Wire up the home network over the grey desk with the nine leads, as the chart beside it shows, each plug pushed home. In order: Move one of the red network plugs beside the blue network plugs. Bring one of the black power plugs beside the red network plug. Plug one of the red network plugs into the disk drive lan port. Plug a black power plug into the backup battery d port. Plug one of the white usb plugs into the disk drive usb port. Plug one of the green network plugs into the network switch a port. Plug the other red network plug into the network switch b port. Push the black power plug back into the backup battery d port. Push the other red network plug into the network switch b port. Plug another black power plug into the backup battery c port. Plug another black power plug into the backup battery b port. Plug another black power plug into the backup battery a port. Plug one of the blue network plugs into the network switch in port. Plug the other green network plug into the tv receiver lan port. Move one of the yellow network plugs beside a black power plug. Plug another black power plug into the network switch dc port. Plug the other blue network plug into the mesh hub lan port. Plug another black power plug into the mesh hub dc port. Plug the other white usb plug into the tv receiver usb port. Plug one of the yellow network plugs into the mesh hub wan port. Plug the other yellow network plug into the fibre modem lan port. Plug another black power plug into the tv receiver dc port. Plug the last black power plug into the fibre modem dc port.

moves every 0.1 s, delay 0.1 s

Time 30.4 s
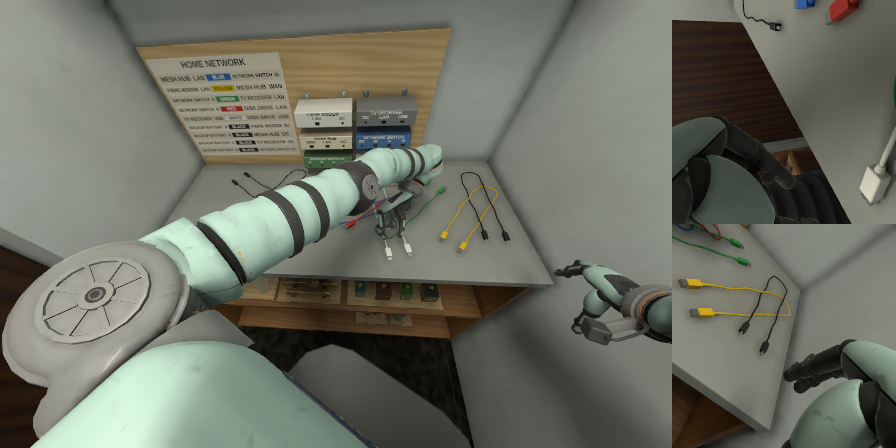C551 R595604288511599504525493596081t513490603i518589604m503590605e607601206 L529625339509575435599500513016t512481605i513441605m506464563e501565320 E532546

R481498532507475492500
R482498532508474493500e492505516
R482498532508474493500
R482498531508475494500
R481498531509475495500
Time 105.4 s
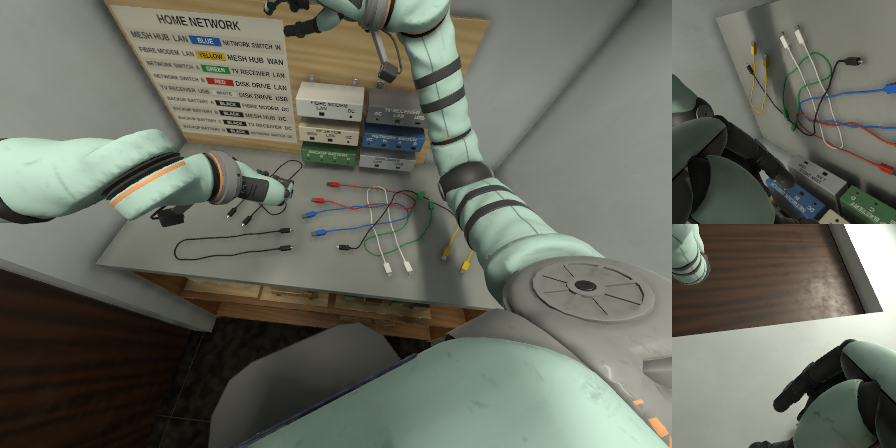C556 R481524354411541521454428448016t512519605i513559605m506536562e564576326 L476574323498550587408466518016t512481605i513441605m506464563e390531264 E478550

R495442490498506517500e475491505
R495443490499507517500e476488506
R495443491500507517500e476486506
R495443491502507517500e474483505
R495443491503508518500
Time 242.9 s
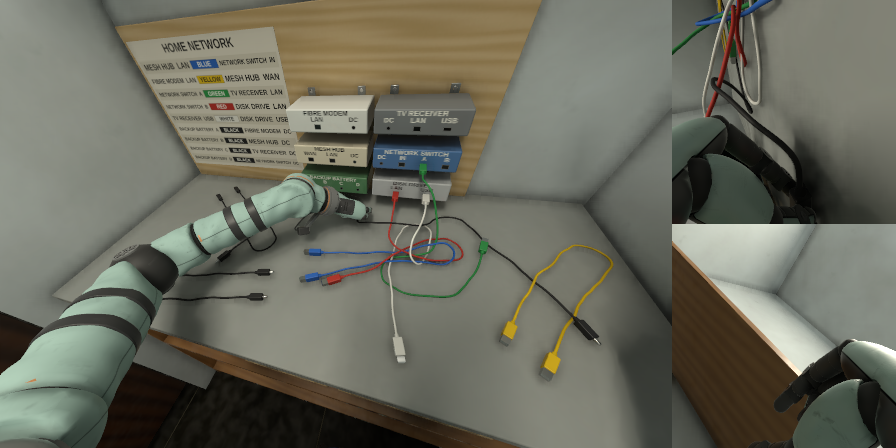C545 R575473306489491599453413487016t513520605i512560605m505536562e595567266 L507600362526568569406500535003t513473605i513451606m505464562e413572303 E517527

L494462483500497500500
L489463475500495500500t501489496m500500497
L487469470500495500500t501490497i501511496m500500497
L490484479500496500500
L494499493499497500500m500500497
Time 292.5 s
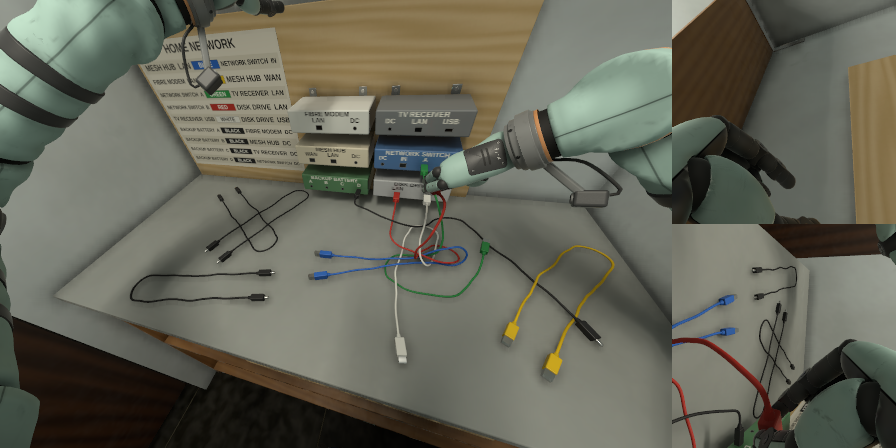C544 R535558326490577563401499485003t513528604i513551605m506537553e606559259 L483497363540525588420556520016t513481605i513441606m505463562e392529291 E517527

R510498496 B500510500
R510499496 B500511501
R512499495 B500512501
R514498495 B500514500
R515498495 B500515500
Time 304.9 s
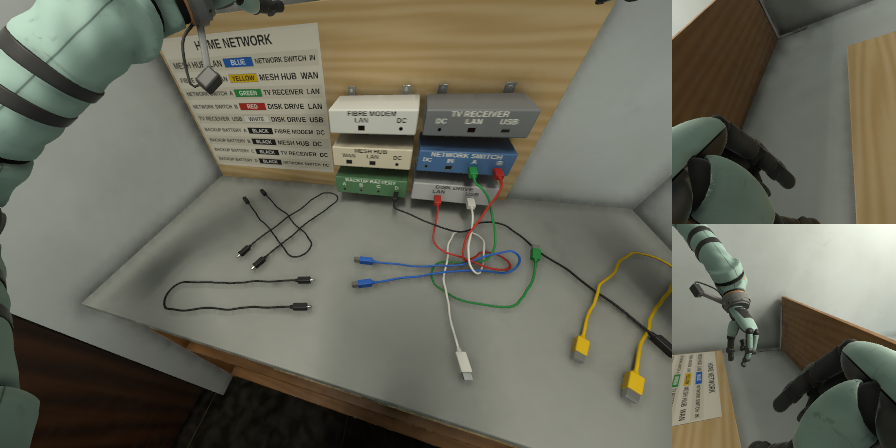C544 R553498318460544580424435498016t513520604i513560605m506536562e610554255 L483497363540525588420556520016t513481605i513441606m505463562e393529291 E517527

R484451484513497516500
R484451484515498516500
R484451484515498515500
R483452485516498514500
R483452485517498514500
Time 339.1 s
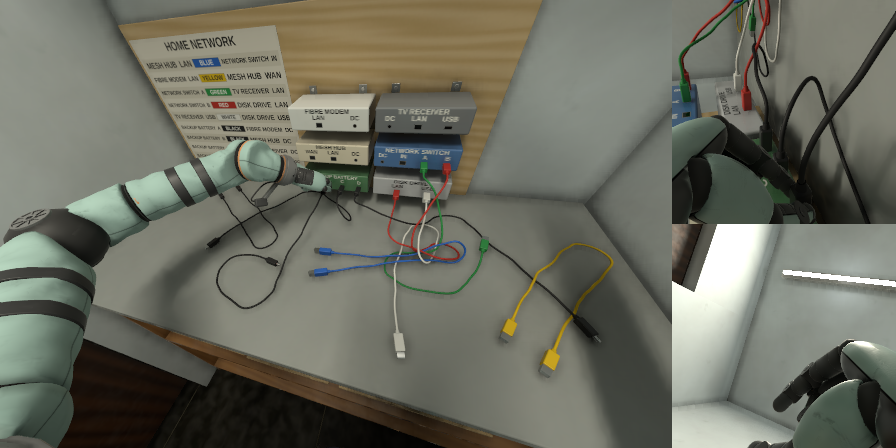C545 R533438300448464577470423444016t513520604i513560605m506536562e580541275 L484587371519573566404500527001t514470604i513451605m506463553e401550300 E517527

hold
hold
hold
hold
hold
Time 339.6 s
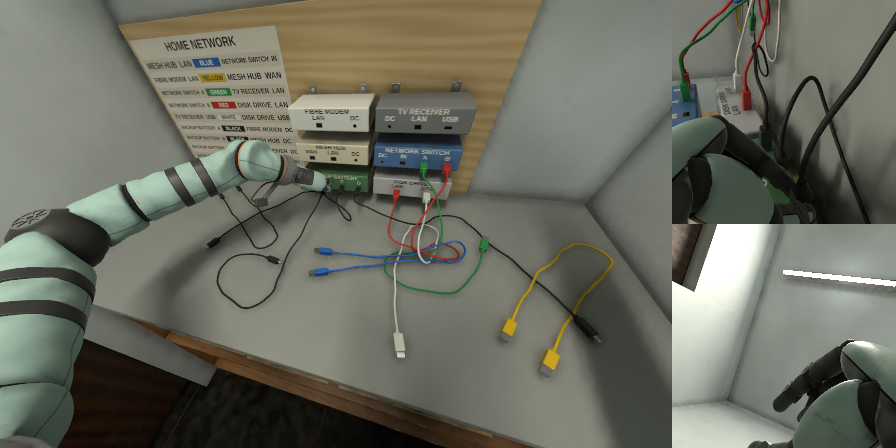C545 R533438301448464577470423444016t513520604i513560605m506536562e580541275 L484587371519573566404500527001t514470605i513451605m506463553e401550300 E517527

Lt499489496i502509497
hold
Lt499485494i502513495
L501499501t500480491i503519492
L501499503t500479491i503520491
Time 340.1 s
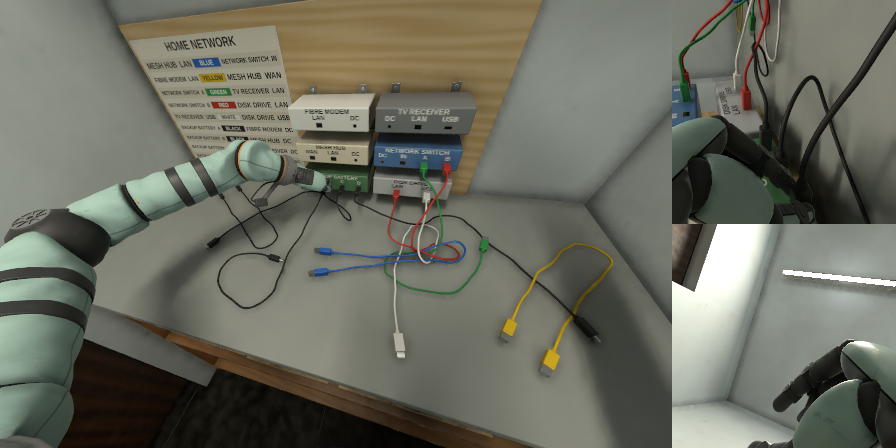C545 R533438301448464577470423444016t513520604i513560605m506536562e580541275 L484587371519573566404500527001t514470604i514451605m506463553e401550300 E517527

L501499503
L501499504
L502500504
L502499504
hold
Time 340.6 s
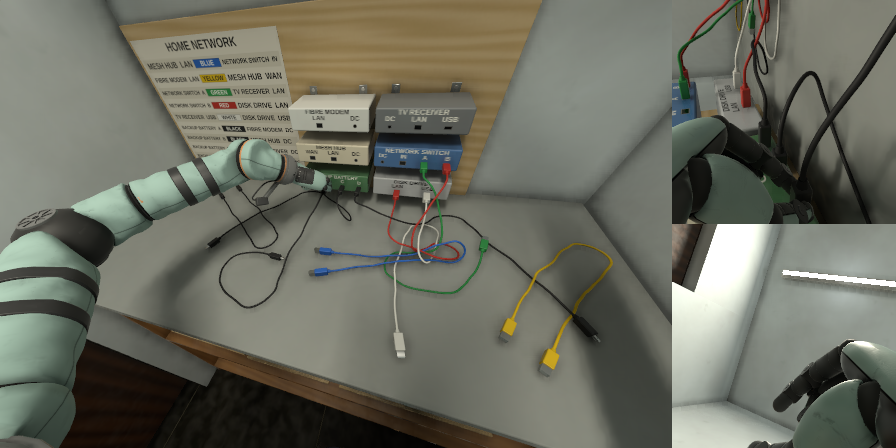C544 R533438301448463577470423444016t513520604i513560605m506536562e580541276 L484587373519573566404500527000t514469604i515450605m506463553e402551301 E517527

hold
hold
hold
hold
hold
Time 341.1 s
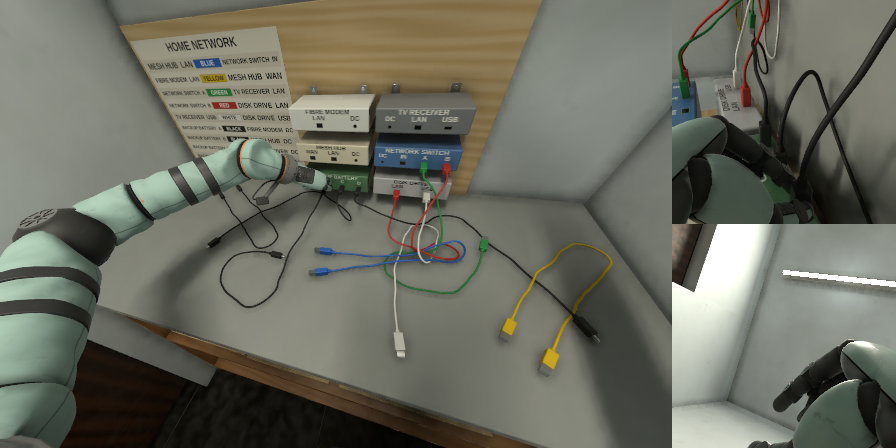C544 R533438301448464577470423444016t513520604i513560605m506536562e580541276 L484587373519573566404500527000t514469604i515450605m506463553e402551302 E517527

hold
hold
hold
hold
L502500504t501480491i502522490
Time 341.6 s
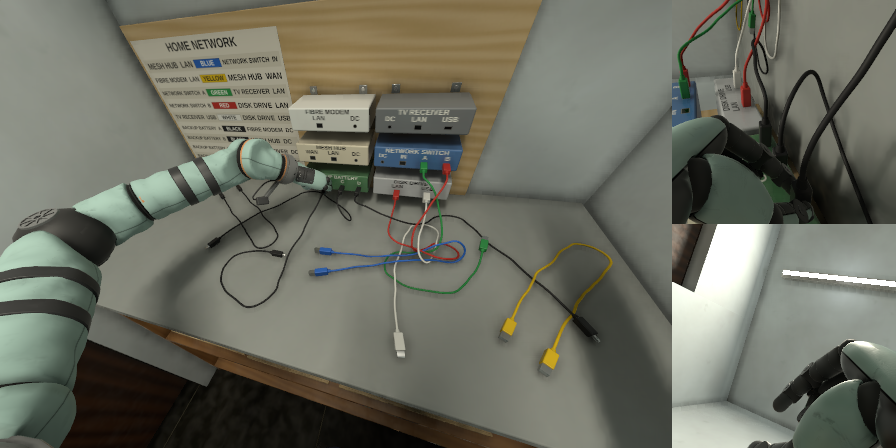C544 R533438301448464577470423444016t513520604i513560605m506536562e580541276 L484587373519573566404500527000t514469604i515450605m506463553e402551302 E517527

L502500505t501479490
L502500506
L502500506
L502500507
Lt499480491i503524489
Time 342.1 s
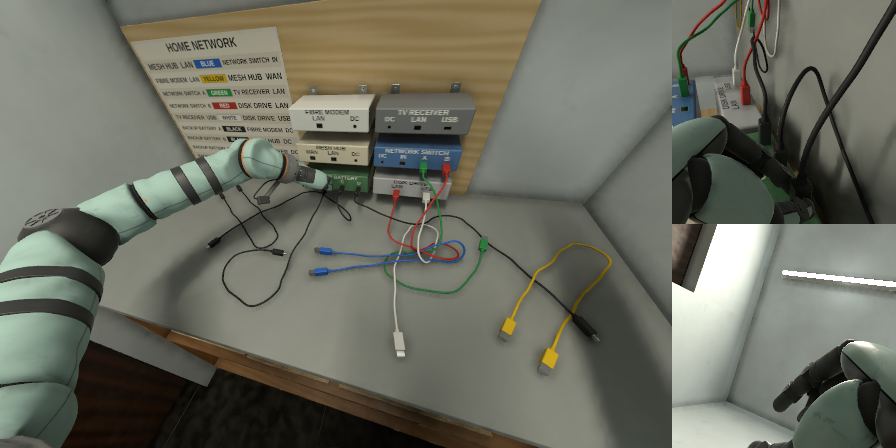C544 R533438301448463577470423444016t513520604i513560605m506536562e580541276 L484587374519573566404500527000t515468603i514450605m506463553e403551302 E517527

hold
L502500504
hold
hold
hold
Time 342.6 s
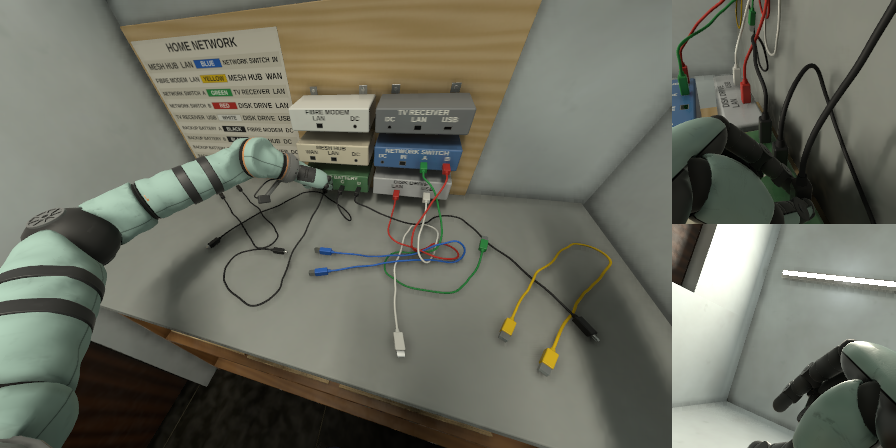C544 R533438301448463577470423444016t513520604i513560605m506536562e580541276 L484587374519573566404500527000t515468603i515450605m506463553e403551303 E517527

hold
hold
hold
hold
L501500502
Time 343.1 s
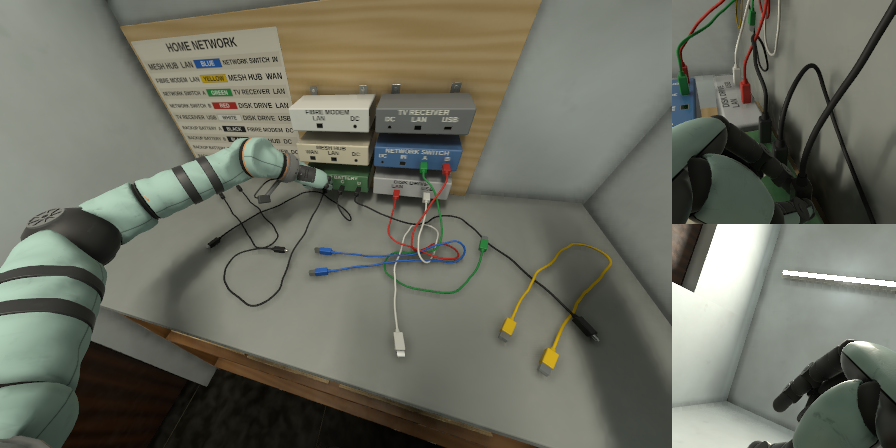C544 R533438301448463577470423444016t513520604i513560605m506536562e580541276 L484587374519573566404500527000t515468603i515450605m506463553e403551303 E517527

L500499499
L500498497
L500498496
L500497496
hold
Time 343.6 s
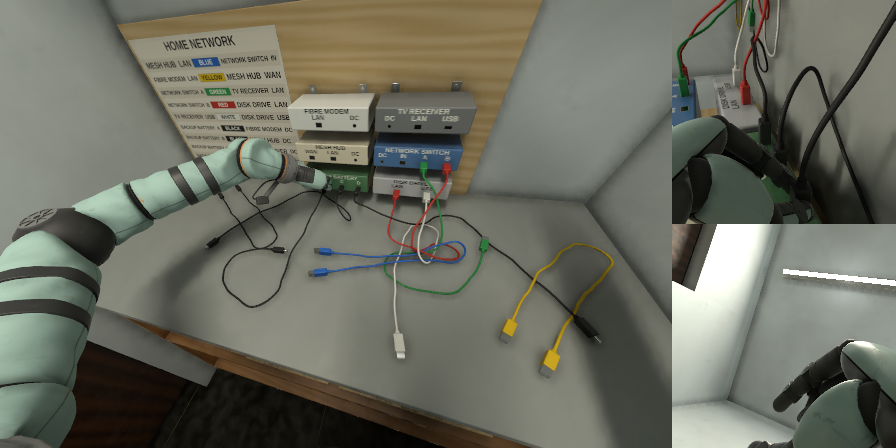C545 R533438301448464577470423444016t513520604i513560605m506536562e580541275 L484587373519573566404500527000t513469603i515450606m506463553e402550301 E517527

hold
hold
L501498497t501484494i502518492
Lt500495498i500506498
Lt500501500i499499500
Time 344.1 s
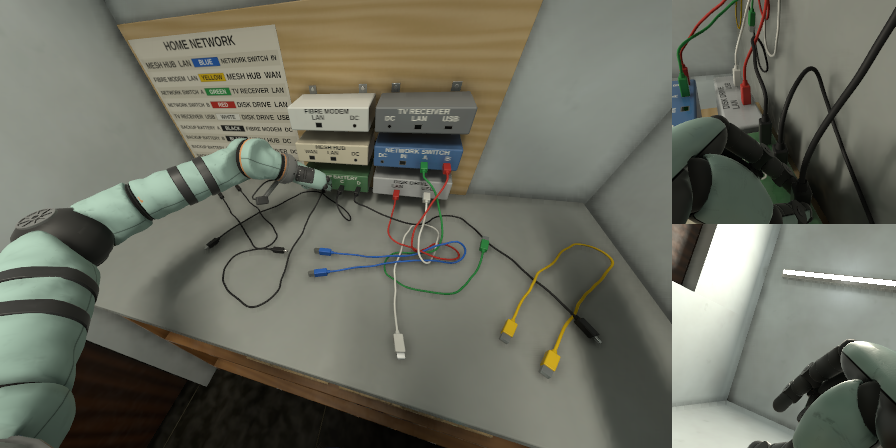C545 R533438300448464577470423444016t513520604i513560605m506536562e580541275 L484587373518573566404500527000t513469604i517451606m506463553e402550301 E517527

Lt500501500i499498500
Lt501501500i500498500
Lt501501500i500498500
Lt501505500i499495500m500500501
Lt500510500i498493500m500501505
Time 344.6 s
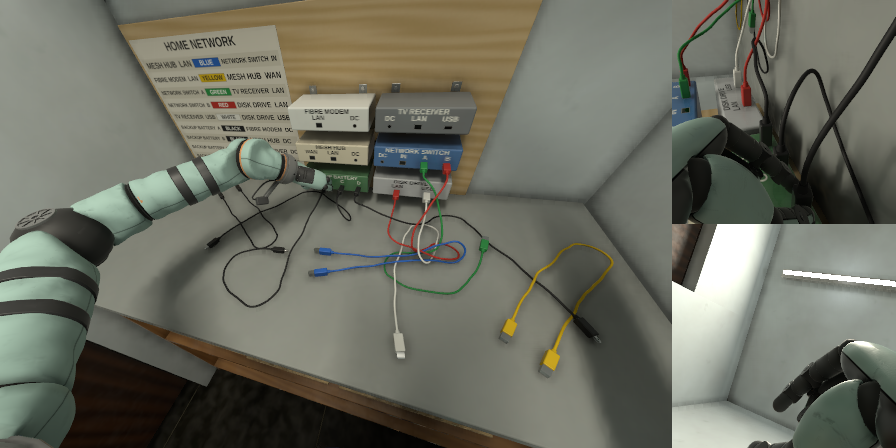C545 R533438300448464577470423444016t513520604i513560605m506536562e580541275 L484586372519573566404500527005t513472604i515447606m506463553e402550301 E517527

Lt500508500m500502506
Lm500501506
Lm500500505
hold
L500497498
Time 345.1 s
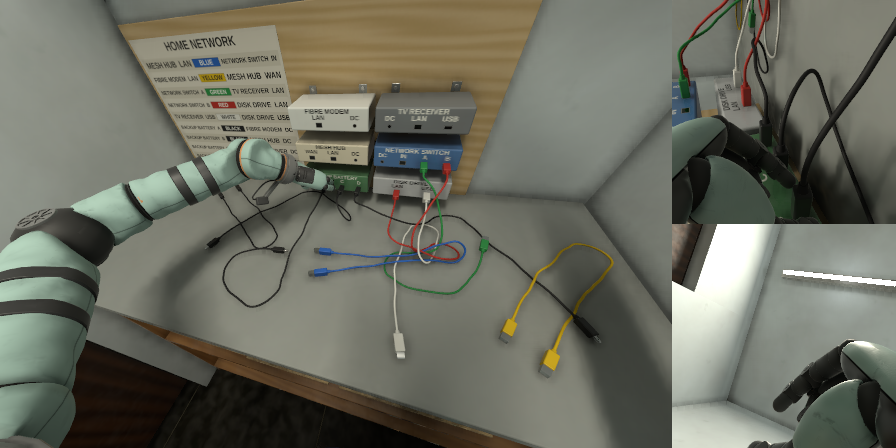C545 R533438300448464577470423444016t513520604i513560605m506536562e580541275 L484586372519573566404500527016t513480604i513441606m506464561e402550301 E517527

L499491495
L498483491
L496478483
L494476476
L494480477
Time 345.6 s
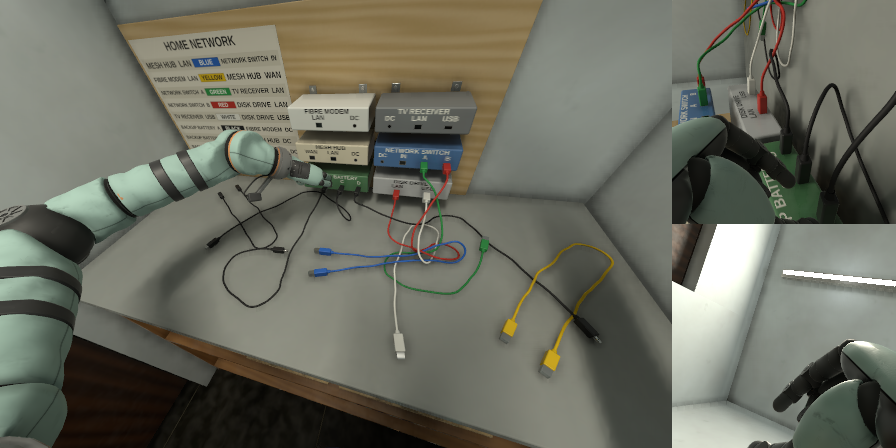C545 R533438300448464577470423444016t513520604i513560605m506536562e580541275 L482579367518573566404500527016t513481604i513441606m506464562e398547299 E517527

L496486483
L499492491
hold
hold
hold
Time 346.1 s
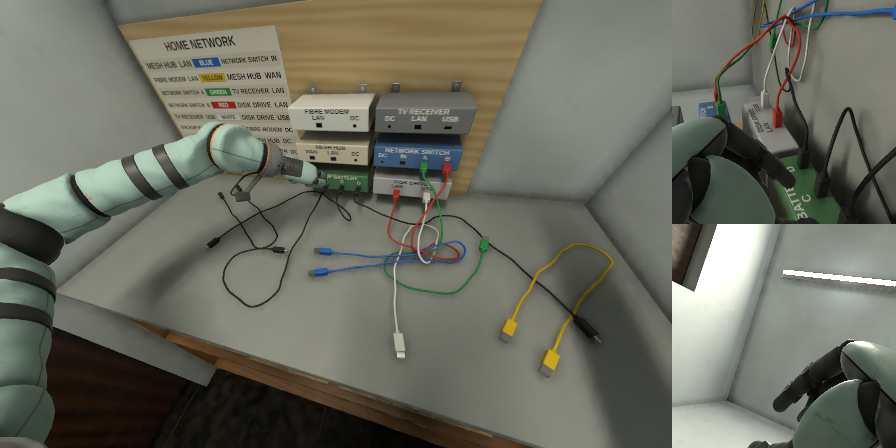C545 R533438301448464577470423444016t513520604i513560605m506536562e580541275 L481575361518573566404500527016t513481604i513441606m506464562e394543295 E517527

L492498503501497500500
L482498508501493500500
L472499515501490500500
L463500521501487500500
L458500524501485500500
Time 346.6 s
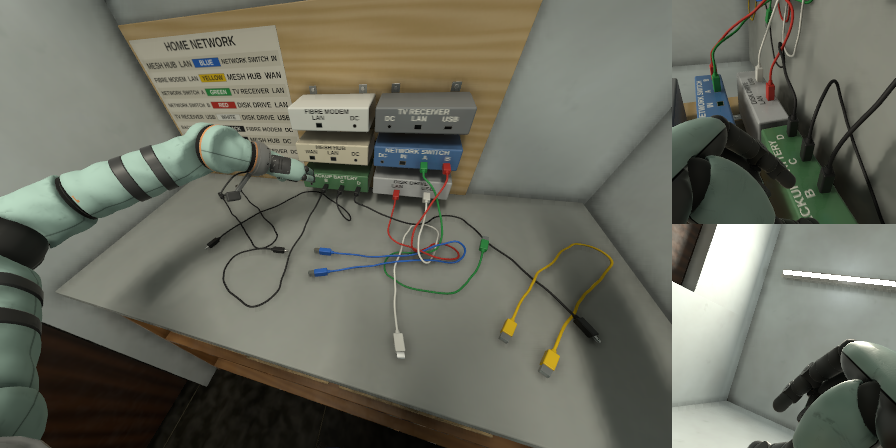C545 R533438300448464577470423444016t513520604i513560605m506536562e580541275 L471575367511572569401500515016t513481604i513441606m506464562e391542293 E517527

L455499525501484500500
L454499526502484500500e495495494
L455499526502485501500e498496497
L455498526502485501500
L455499526501485501500
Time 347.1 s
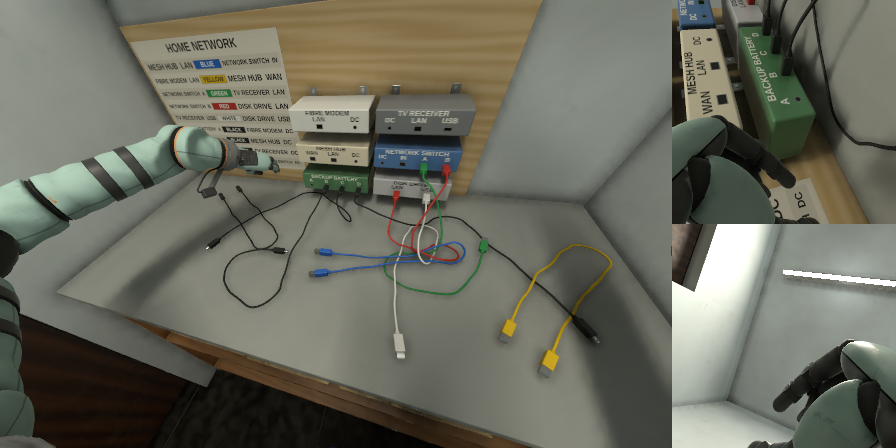C544 R533439301448464577470423444016t513520604i513560605m506536562e580541275 L445576383490571570401500486016t513481604i513441606m506464562e387540289 E517527

L455499526501484501500
L455500526502484501500
L457506525502484501500
L460514524502483501500
L470524518502485501500
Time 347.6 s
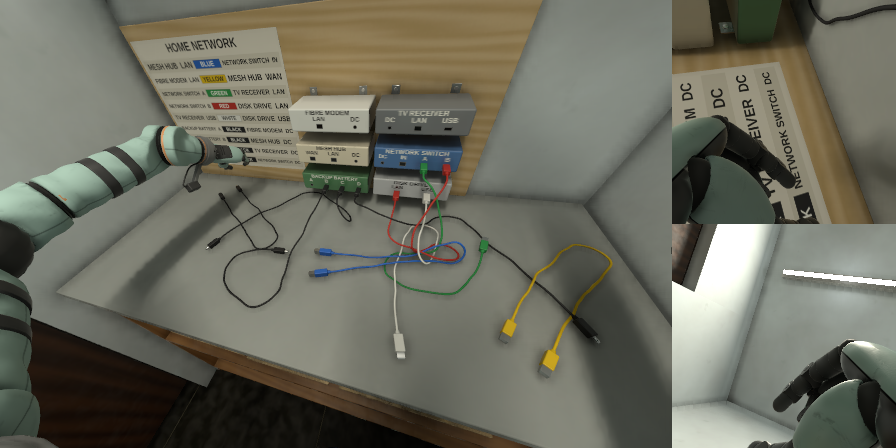C544 R533439301448464577470423444016t513520604i513560605m506536562e580541275 L419579398469569565410500457016t513481604i513441606m506464562e388542290 E517527

L481531511501489501500
L491527505501494501500
L499519501
L501508498
L502501498
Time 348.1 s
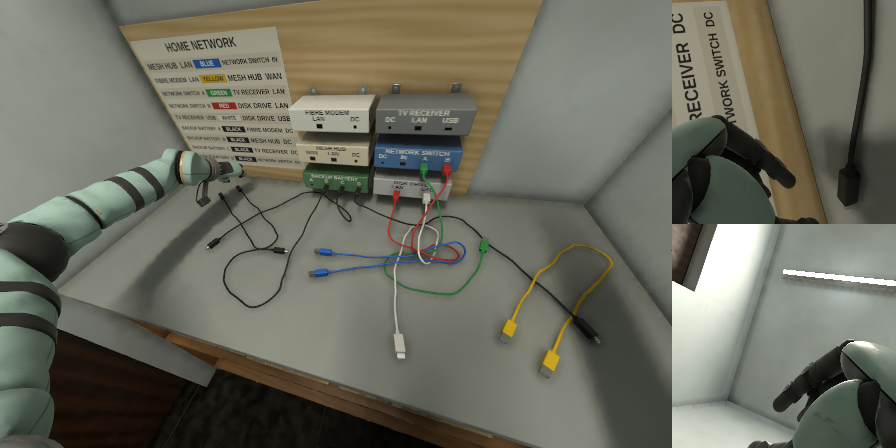C544 R533439301448464577470423444016t513520604i513560605m506536562e581541275 L411593402460568561416500445016t513481604i513441606m506464562e391549293 E517527

hold
hold
hold
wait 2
L502497497
hold
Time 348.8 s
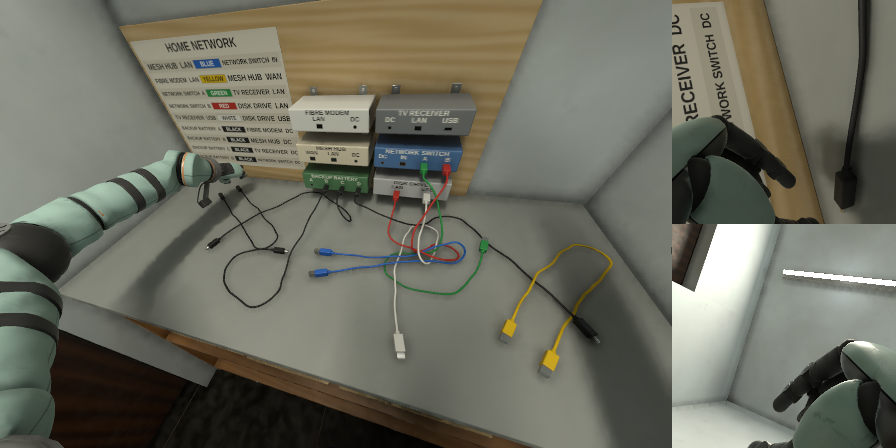C544 R533439301448464577470423444016t513520604i513560605m506536562e580541275 L411593402460568561416500446016t513481604i513441606m506464562e392550293 E517527

hold
hold
L500504499500497500500
L501510499500494499500
L501513499500493499500
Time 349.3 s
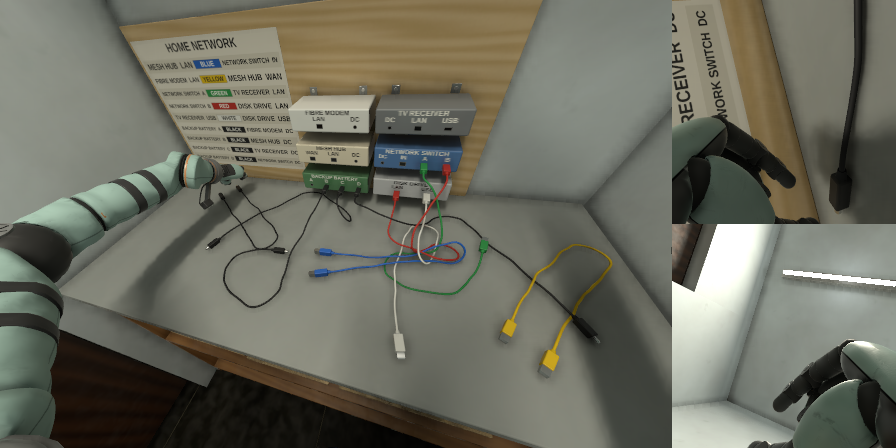C544 R533439301448464577470423444016t513520604i513560605m506536562e580541275 L411595402458568560418500443016t513481604i513441606m506464562e392550294 E517527

L501515499500494500500
L501513498
L501509498501499500500
L501503498
hold
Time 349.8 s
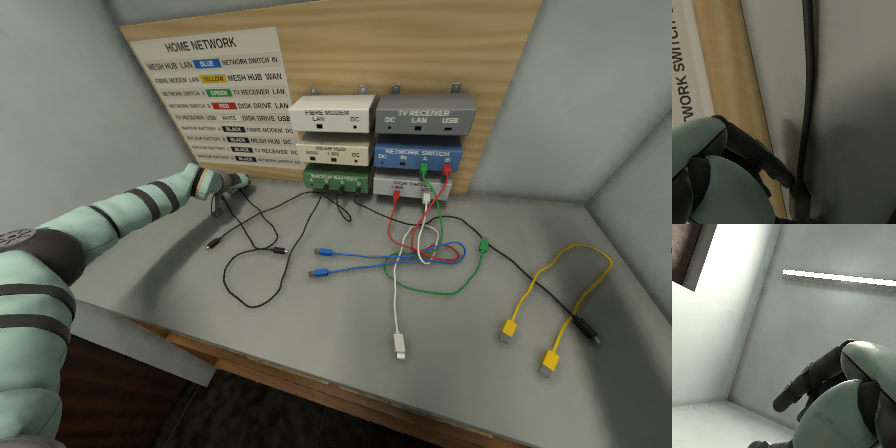C544 R533439301448464577470423444016t513520604i513560605m506536562e580541275 L411602402455568557422501437016t513481604i513441606m506464562e393554295 E517527

hold
Li500500499
hold
L501499498499500501500t500500501
Lt501499501i500502500
L501499499t501491498i501509498m500500499
Lt502482495i502518495m500500497
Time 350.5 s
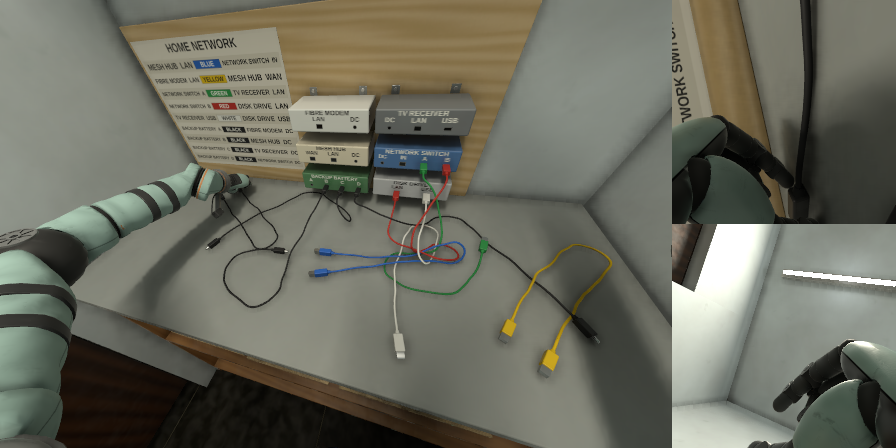C544 R533439301448464577470423444016t513520604i513560605m506536562e580541275 L411602402454568557422500437016t512480605i513441605m506464562e393554295 E517527

Lt502483495i502517495
Lt501494498i501505499m500500497
Lt501502501i500498502m500500497
Lt500505502i499495502
Lt500500501i500499501m500499498
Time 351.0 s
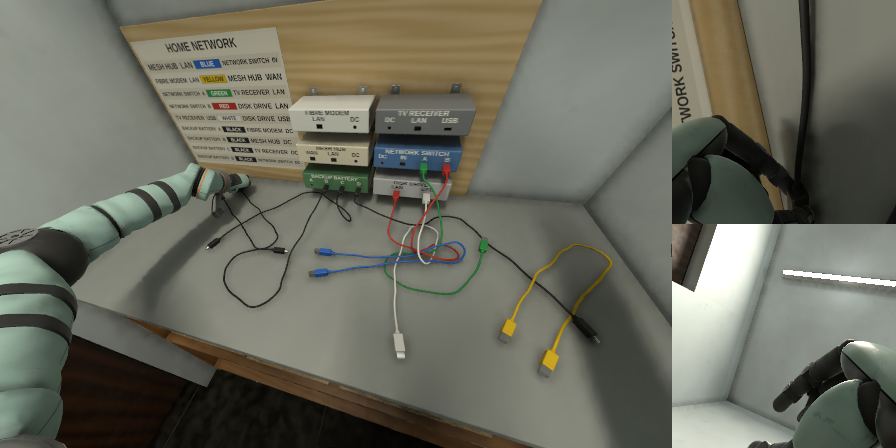C544 R533439301448464577470423444016t513520604i513560605m506536562e580541276 L411602403454568557422500437003t513472603i514450604m506464557e393554295 E517527

L501498498t501493498i501506498
Lt501491498i501507498m500500498e503498502
Li501507498m500500498
Lm500500498
Lt500497499i500503499
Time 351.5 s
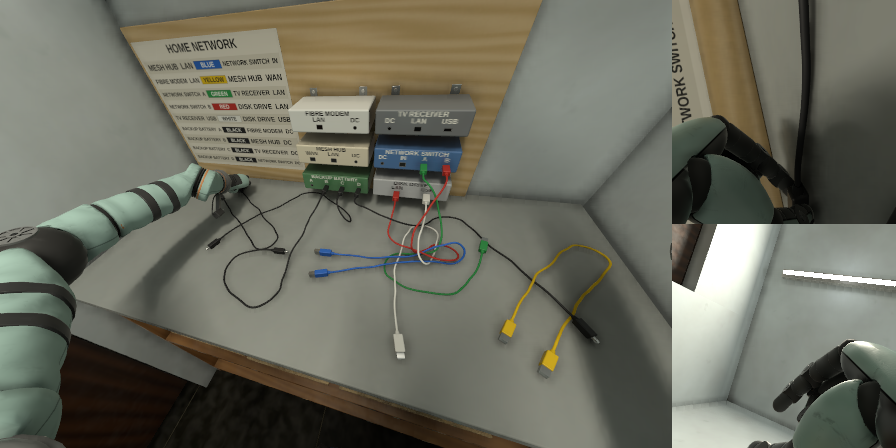C544 R533439301448464577470423444016t513520604i513560605m506536562e580542275 L411602402454568557422500437002t513471603i513450604m506463555e393553295 E517527

Lt501500500i500501500
L501497498m500500501
L502488497t500499500
L506477495m499500502
L513468490500505500500
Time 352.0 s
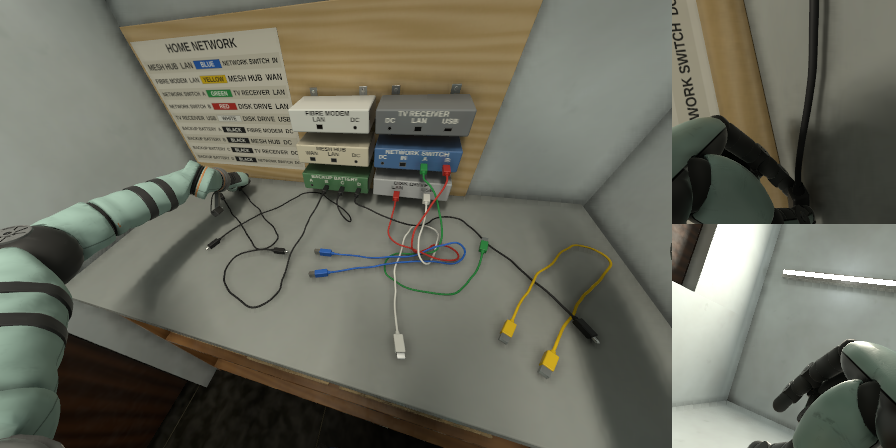C544 R533439301448464577470423444016t513520604i513560605m506536562e581541275 L411599402454568557422499437003t513472604i513450604m506463555e393552295 E517527

L522462485500511499500t500498500
L531463477500517499500t500497499i500503499
L539469470500522500500t500495499i500504499m500500499
L543481464500523500500i501505499
L545491460500522500500t501494498i501506498m500499498
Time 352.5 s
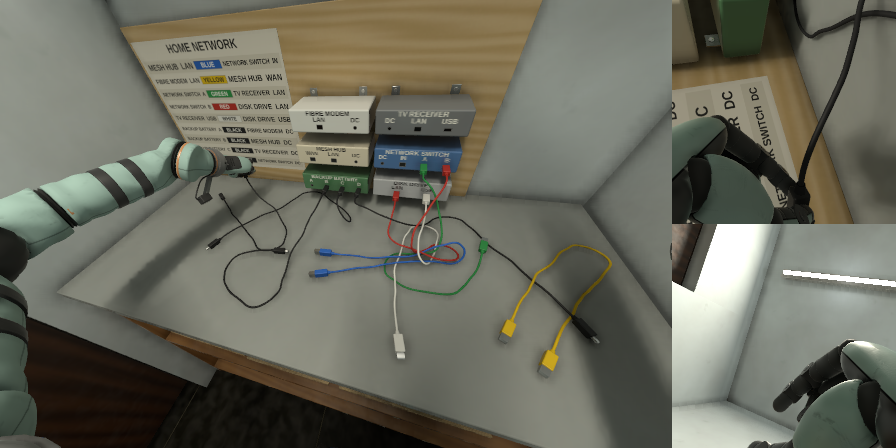C544 R533439301448463577470423444016t513520604i513560605m506536562e580542275 L428582391472568568408500462002t513471604i513450604m505463555e387543289 E517527

L546495459500522500500t501493498i501508498e493494491
L546496459499522499500e497496496
L546496459499522499500t500492498i501508498m500500499e499499499
L546497461500522499500i502509497
L546499467500522499500t501491497
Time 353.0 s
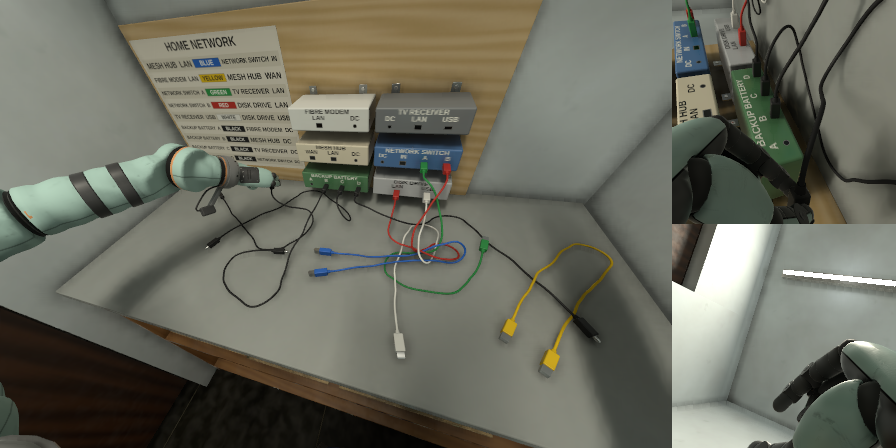C545 R533438301448464577470423444016t513520604i513560605m506536562e580541275 L453580369501568573400500502002t513471604i513451605m505462553e383538283 E517527

L544503475499521500500
L532509492499514500500
L518513508500506500500t501493498i501508498
L510513513t501496499i500504499
L505510511t501497500m500500501
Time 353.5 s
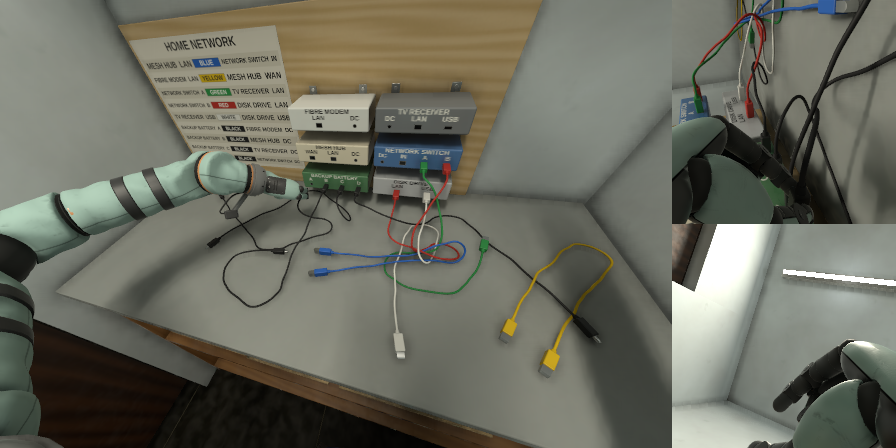C545 R533439301448464578470423444016t513520604i513560605m506536562e580541275 L470585364519568570404500527002t513471604i514450605m505462553e388544290 E517527

L502504505t501495499i500506498
Lt500496499i500504499m500500502
L501498498
Lm500500502
hold
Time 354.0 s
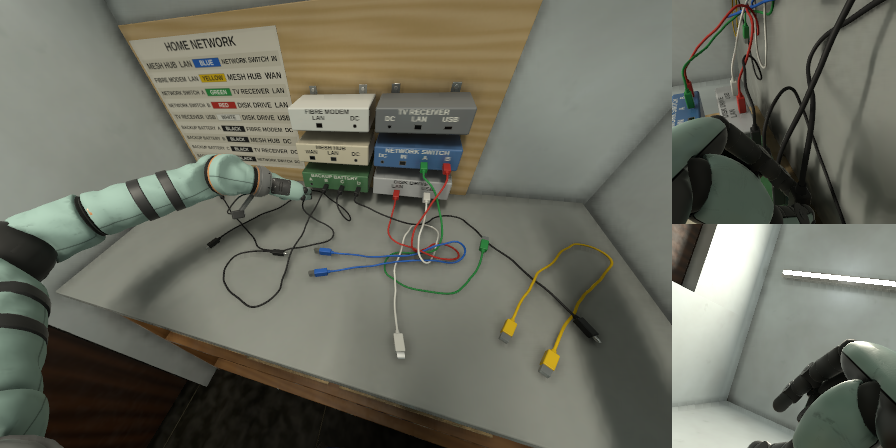C545 R533438300448464577470423444016t513520604i513560605m506536562e580541275 L471587367519568570404500527002t513471604i513450605m505463555e390547292 E517527

L501498500
L502498503498499500500
L503497507495499501500
L503497509494498502500
L503498508495498501500
